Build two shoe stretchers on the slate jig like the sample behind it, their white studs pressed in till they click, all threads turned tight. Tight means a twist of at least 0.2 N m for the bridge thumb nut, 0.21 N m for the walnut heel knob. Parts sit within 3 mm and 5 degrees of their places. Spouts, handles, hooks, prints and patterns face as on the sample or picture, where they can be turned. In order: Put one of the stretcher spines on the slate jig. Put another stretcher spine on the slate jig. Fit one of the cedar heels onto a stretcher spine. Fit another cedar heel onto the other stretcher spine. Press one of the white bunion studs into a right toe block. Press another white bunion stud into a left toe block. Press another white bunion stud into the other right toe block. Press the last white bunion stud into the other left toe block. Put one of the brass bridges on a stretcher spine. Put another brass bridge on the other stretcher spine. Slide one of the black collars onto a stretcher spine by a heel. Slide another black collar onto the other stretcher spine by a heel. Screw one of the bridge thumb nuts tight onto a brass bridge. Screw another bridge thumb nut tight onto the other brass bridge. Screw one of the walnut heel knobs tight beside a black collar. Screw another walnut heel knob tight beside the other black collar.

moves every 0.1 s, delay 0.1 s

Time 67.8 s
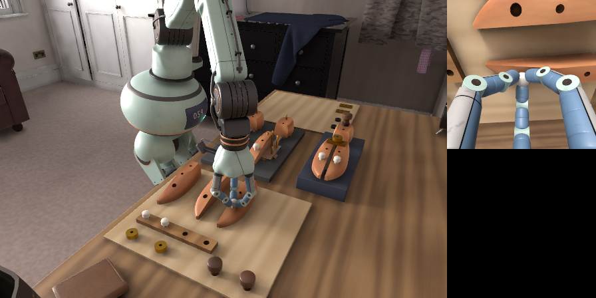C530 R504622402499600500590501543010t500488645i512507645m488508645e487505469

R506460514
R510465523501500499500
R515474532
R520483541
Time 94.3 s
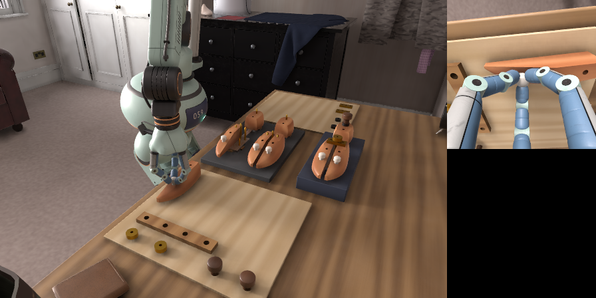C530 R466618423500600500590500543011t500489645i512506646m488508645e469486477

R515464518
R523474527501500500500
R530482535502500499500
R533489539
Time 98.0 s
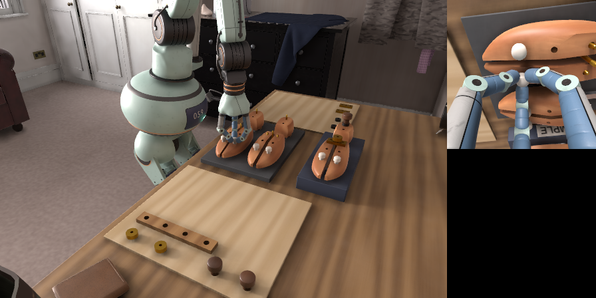C530 R507617471501600503591497542010t500489645i512506646m488508645e492473501

hold
hold
Rt500507497i489494494m510493495
Rt500499500i499500500m501500500
Rt500498500i502501500m498501500
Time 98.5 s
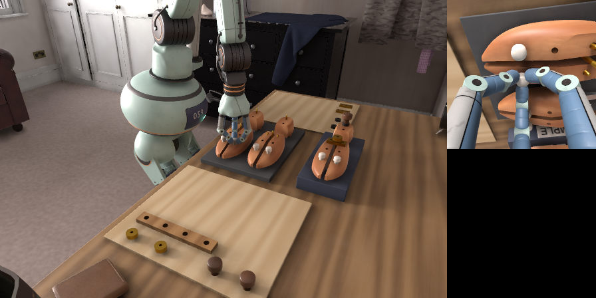C530 R507617471501600503591497542011t500488646i512506646m488508645e492474501

Rt500496500i503502500m497502500
Rt500493500i505503500m494503500
Rt500493500i505503500m494503500
Rm497501501
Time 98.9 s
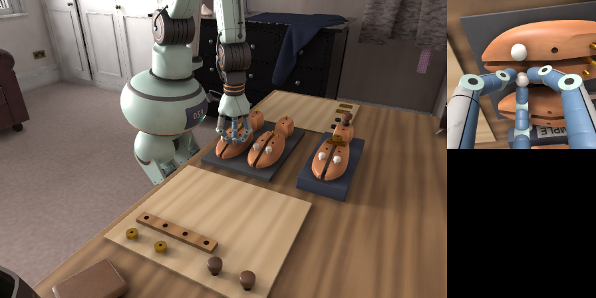C530 R507617471501600503591497542020t500483646i516508646m484510646e492474501

hold
R499495500t500499501
R499485500
R501472501
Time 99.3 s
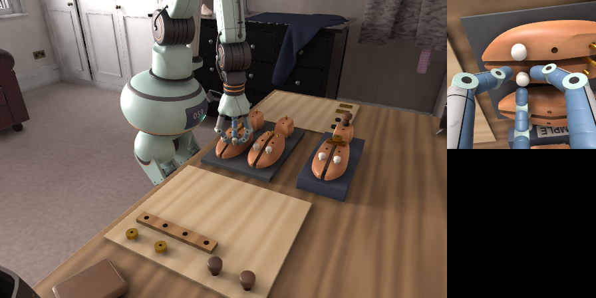C530 R507617471501600503591497542028t500479646i519510646m481512646e491473501

R503461503
R509460509499500501500
R519466516498500501500
R522475518498500501500
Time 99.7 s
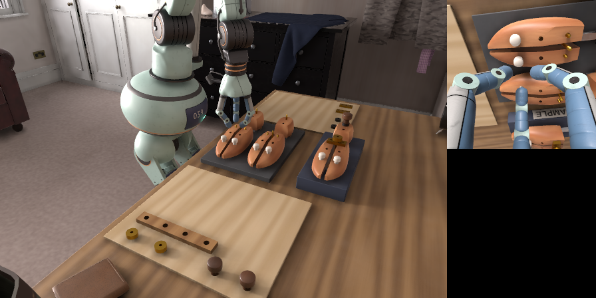C530 R509601473501600502591498542028t500478647i519510646m481511646e485465513

R517484515499500501500
R510491509
hold
hold
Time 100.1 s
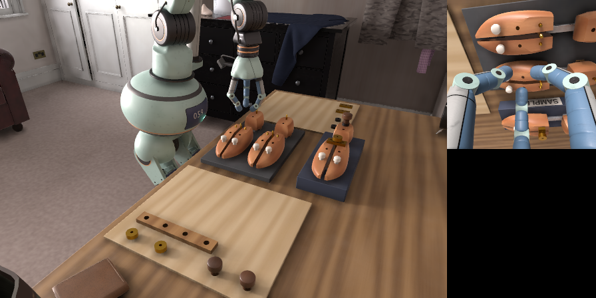C530 R516593479500600500591500542028t500478647i519510646m481511646e484461522

hold
Rt500497501i502502502m497501501
Rt500482505i515509505m485508505
Rt500462505i533520505m466519505
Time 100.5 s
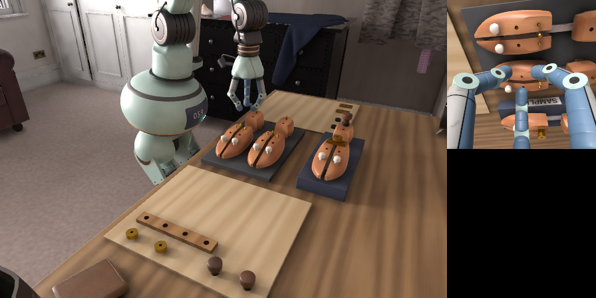C530 R516593479500600500591500542032t500476648i521512647m479512647e484461522

Rt500453500i543525500m456525500
Rt500459494i537521495m463521495
hold
Rt500490497
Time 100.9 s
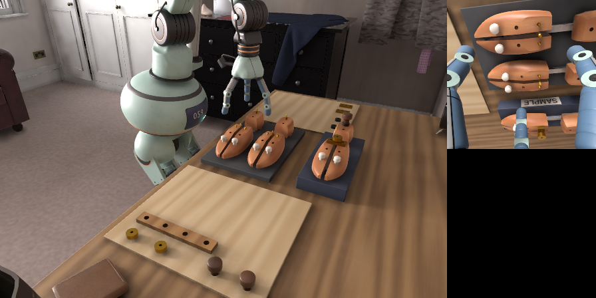C530 R516593479500600500591500542136t500423648i566538649m434538649e484461522

hold
hold
hold
R508502507500502500500t500513500i490494500m510495500
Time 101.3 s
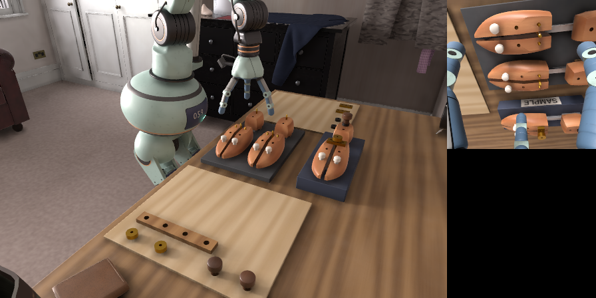C530 R516593479500600500591500542142t500418647i571541647m429541647e484461522

R517504515500504500500
R526507523500506500500t500511499i490495499m509495499
R533509528500508500500t500506499i491495499m508495499
R537510532500509500500t500505500i490495500m509494500
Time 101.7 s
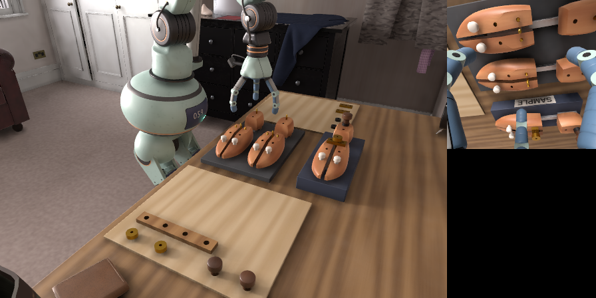C530 R525595486500600500594500535121t500432647i559534647m441534647e487462523

R538511534500509500500t500505500i489494500m510494500
R540511535500509499500t500506500i489494500m511494500
R540511535501510499500t500507500i490494500m510494500
R539510534501510499500t500508500i489494499m510494500
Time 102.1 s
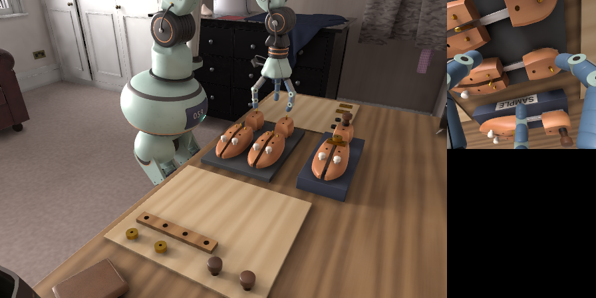C530 R543600501499600499598501522096t500439647i546527646m453527647e497465525

R540511535501510499500t500508500i490494495m510494496
R540511535501509500500t500509500i490494491m510494492
R540511535500509500500t500509500i489493488m512494487
R540511535500510499500t500511496i490494491m511494490
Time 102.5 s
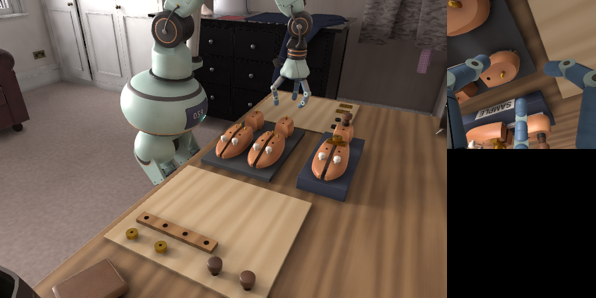C530 R561605516499600500600501507068t500450647i532519640m466519641e508471529

R539510534501510499500t500512492i497498495m508495494
R540510534501509499500t500512489i498499498m503498498
R540511534500509499500t500513490i497499499m502499499
R539511534500509499500t500509496i499500500
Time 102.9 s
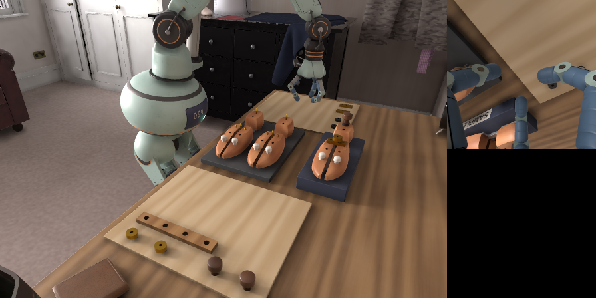C530 R579609531499600500600501492046t500466637i526515633m475514633e520479535

R539511535501509499500t500500503i496498498m505497498
R540511535501510499500t500493504i499499500m501500500
R539510534500510500500t500499497
R540510535500510500500t500504495
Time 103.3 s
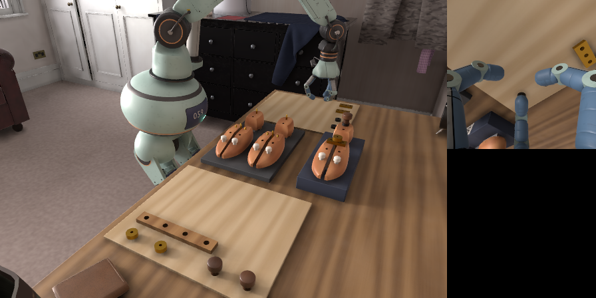C530 R597614546499600500597500477041t500467637i523513632m478513632e531490542

R539511534500509499500
R540511534501509499500t500503499
R539510534501509499500
R537510532500509499500t500501500
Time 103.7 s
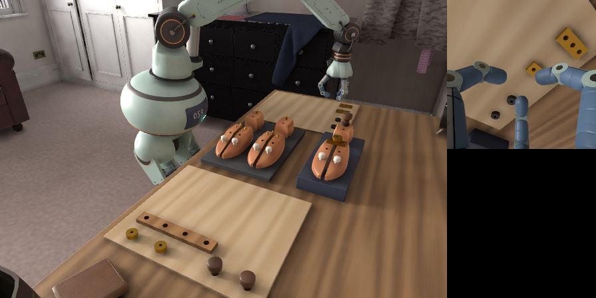C530 R614619561499600500593501463039t500472633i524513632m477514632e541506551

R532510528500508499500t500501500
R522511520500505499500
R513511510
R506507504501501499500
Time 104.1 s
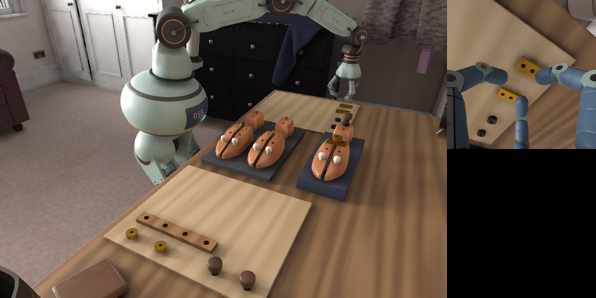C530 R626624572499600499589500454038t500473633i524513632m477514632e547525558

hold
hold
hold
R500509500500502500500
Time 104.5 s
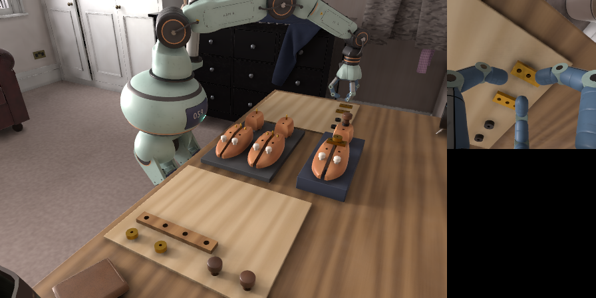C530 R627625572500600500589500454038t500473633i524513632m477514632e548529559

R501517500500504500500
R501520500
R501518500
R500511499
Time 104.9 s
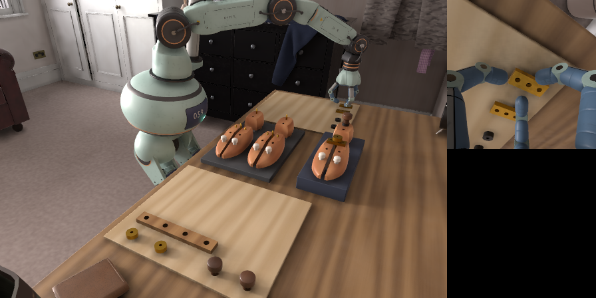C530 R628632572500600500587500451038t500473633i524513632m477514632e549533559

hold
R500500500
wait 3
Rt500505500i496498500m504497500
hold
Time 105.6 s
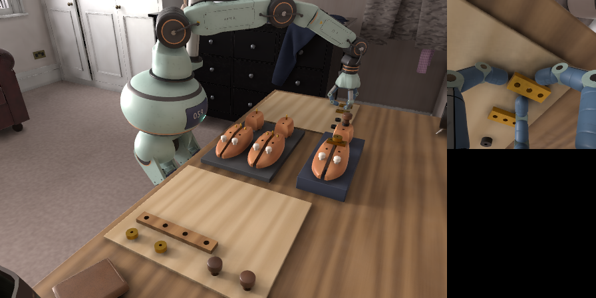C530 R628634572500600500587500451038t500473633i524513632m477514632e549535559

Rt500504500i496498500m504497500
Rt500503500i496498500m504498500
Rt500503500i496498500m504498500
Rt500503500i496498500m504498500
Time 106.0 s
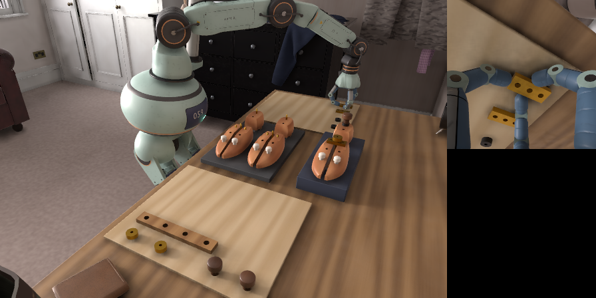C530 R628634572500600500587500451028t500478633i519511632m482511632e549535559

Rt500499499i499499499m501499499
Rt500501498i496498497m504498497
R499495500
R498485499t500503499i495498498m505498498
R492479492
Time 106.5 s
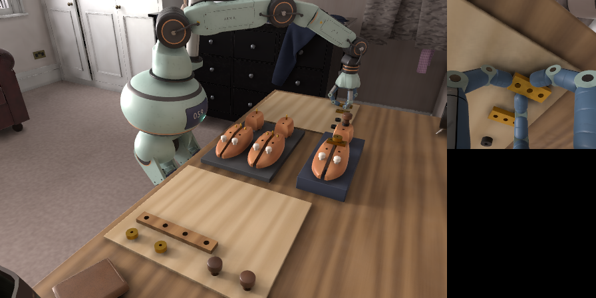C530 R627633572500600500587500451025t500479632i518510632m483509632e549534559

R482478480
R472481470m505498497
R466486465i495498497
R464489463
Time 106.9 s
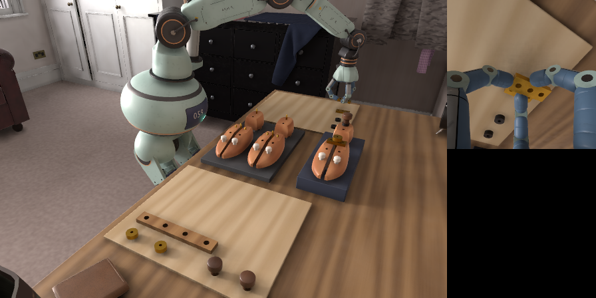C530 R620624565500600500587500451024t500480632i518510633m483509633e545517554

R464490462
R464491462
R464491463
R464491463
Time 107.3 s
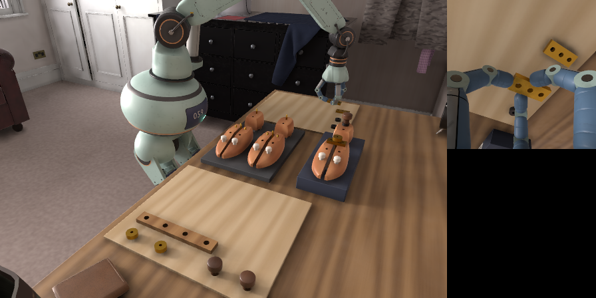C530 R604620548501600501587500451024t500480632i518510633m483509633e537499544

R464491463
R465491463
R464490462
R464491463
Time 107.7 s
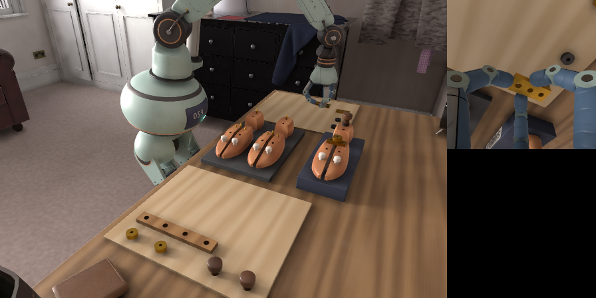C530 R588616532500600501587500451024t500480632i518510633m483509633e529488536

R465491464
R464491463
R464490462
R465491463
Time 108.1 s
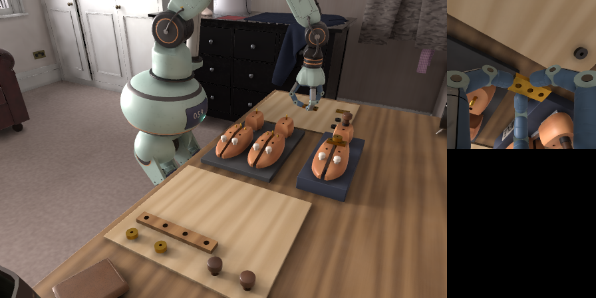C530 R571611516500600501587500451024t500480632i518510633m483509633e519479528

R465491463
R465491463t500501500i494499497m506499497
R464490463
R465491463
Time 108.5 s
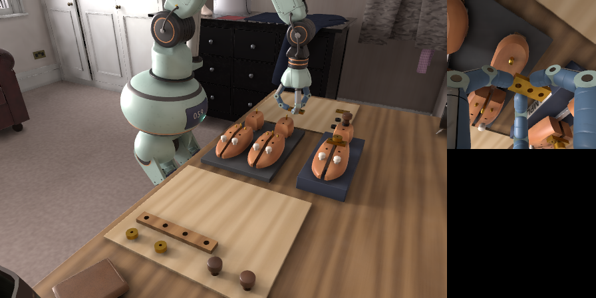C530 R555607500500600501587500451024t500480632i518510633m483509633e509474521

R465491463499500500500
R468498467
R473512473
R484520482
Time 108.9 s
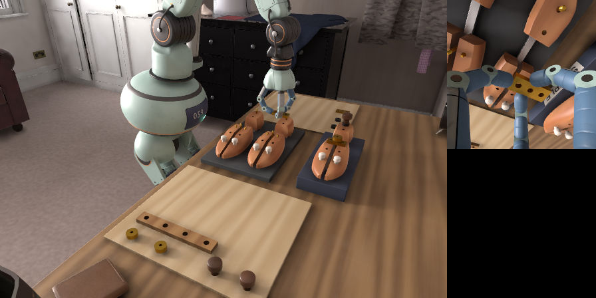C530 R539604484501600500587500451024t500480632i518510633m483509633e500470516

R494520491
R499513498
R500506500
hold
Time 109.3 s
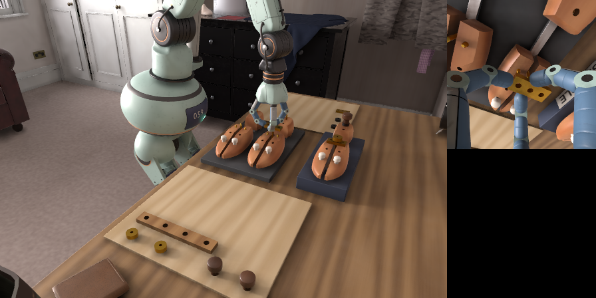C530 R535612479500600500587500451024t500480632i518510633m483509633e502474510

hold
hold
R500501500
R500503500
R500504500
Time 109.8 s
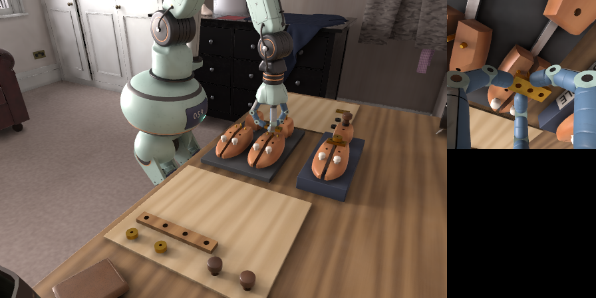C530 R535613479500600500587500451024t500480632i518510633m483509633e503474510

R500504500t500501500
R500504500
R500505500
R500506500
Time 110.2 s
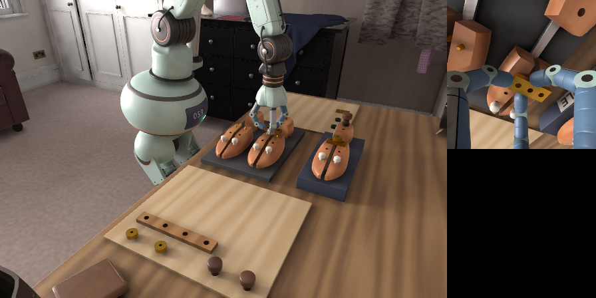C530 R535615479500600500587500451024t500480633i518510633m483509633e504476509

R500507500
R500507500
R500506500
R500503500
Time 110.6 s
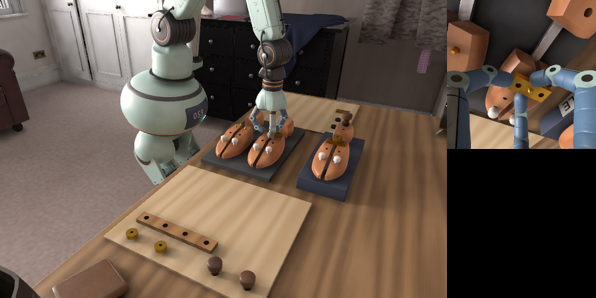C530 R535618479500600500587500451024t500480633i518510633m483509633e505477508

R500501500
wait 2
Rt500501500i495499498m505499498
Rt500501500i498500499m502500499
Rt500499500i501501500m499501500
Rt500496500i503502500m497502500
Rt500494500i505503500m495503500
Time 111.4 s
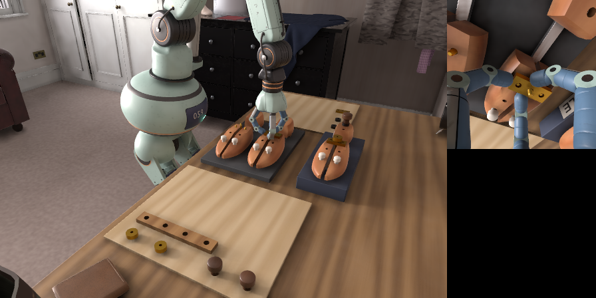C530 R535619479500600500587500451025t500480633i518510633m482510633e506478507

Rt500495500i505503500m495503500
Ri503502500
hold
hold
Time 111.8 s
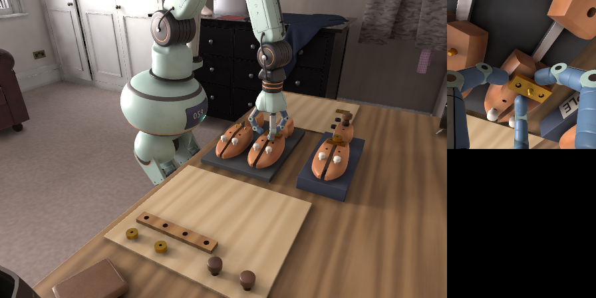C530 R535619479500600500587500451037t500474633i523513633m477513633e506478507

hold
R500499500
R500491500
R501481501
R504471504
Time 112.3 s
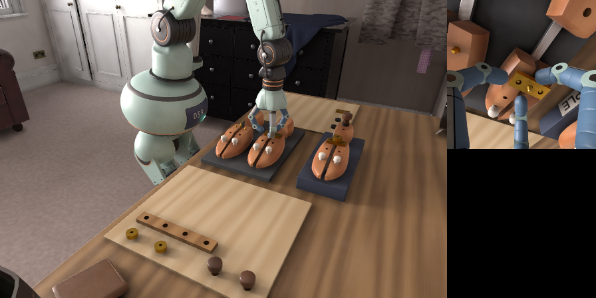C530 R535616479500600500587500451038t500473633i523513633m477513633e505477508

R508466509
R519473518
R528486527
R534499532
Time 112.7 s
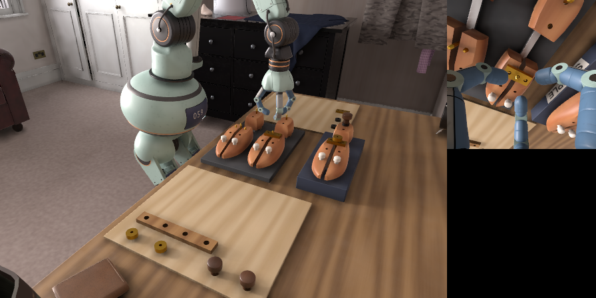C530 R541604485500600500587500451038t500473633i523513633m477513633e500470516

R536507534
R536510534
R536511535
R536511535
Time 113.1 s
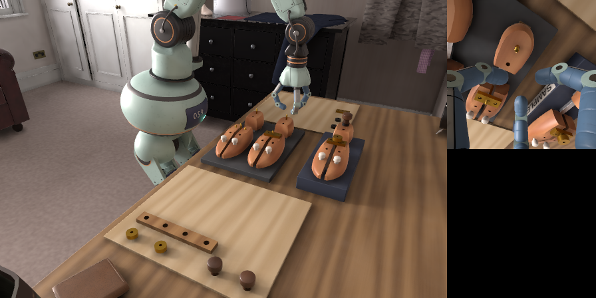C530 R557606500500600500587500451038t500473633i523513633m477513633e508473521

R536511535
R536511535
R536511535
R536511535
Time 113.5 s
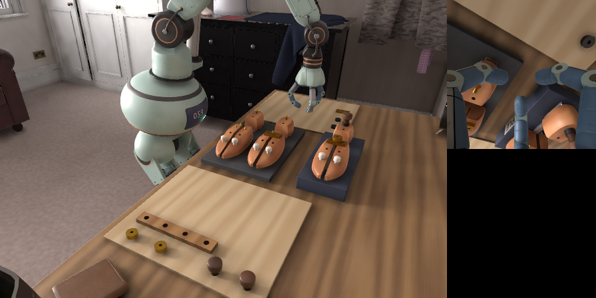C530 R574611515500600500587500451038t500473633i523513633m477513633e519480527

R535511535
R535510534
R535510533
R536511534
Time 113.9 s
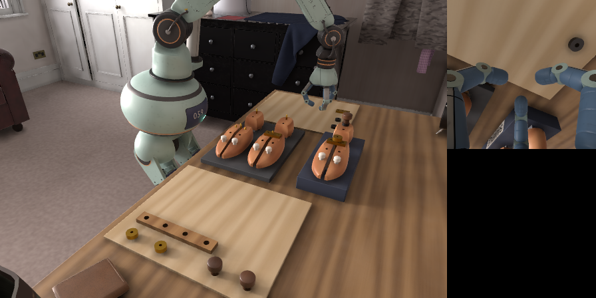C530 R590616530500600500587500451038t500473633i523513633m477513633e529488534

R536511535
R536510535
R536510534
R533510532
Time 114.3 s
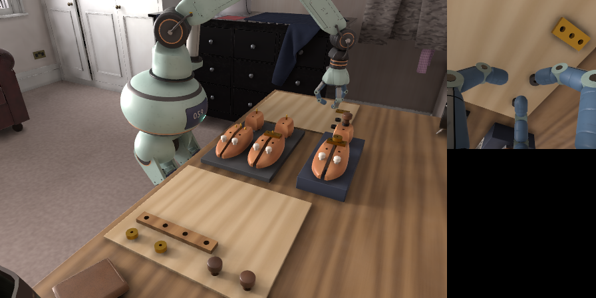C530 R606621545500600500587500451038t500473633i523513633m477513633e538500542

R528509528
R522507521
R515504513
R507502507
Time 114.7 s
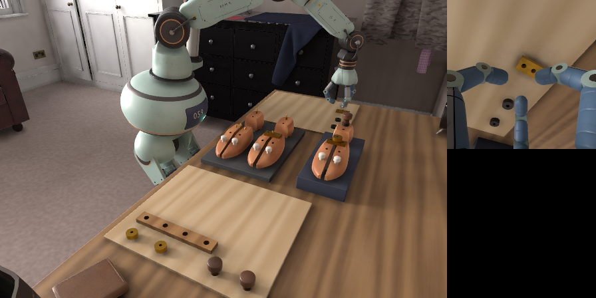C530 R618625556500600500587500451038t500473633i523513633m477513633e544513549

hold
hold
hold
R500509499
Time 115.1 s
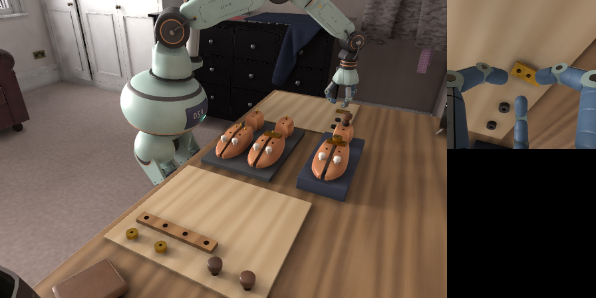C530 R619625557500600500587500451038t500473633i523513633m477513633e545515550

R500518500
R500521500
R501517500500501500500
R500510500
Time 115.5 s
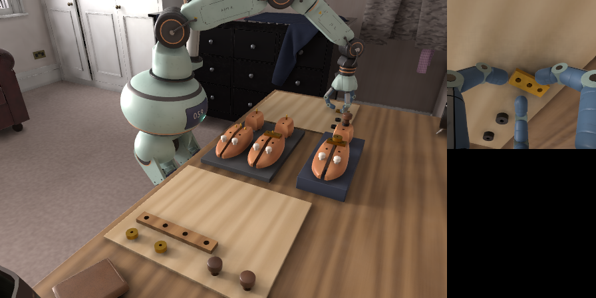C530 R619632557500600500587500451038t500473633i523513633m477513633e546519550

R500503500500500500500
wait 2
Rt500507500i495497500m505498500
hold
Rm505498500
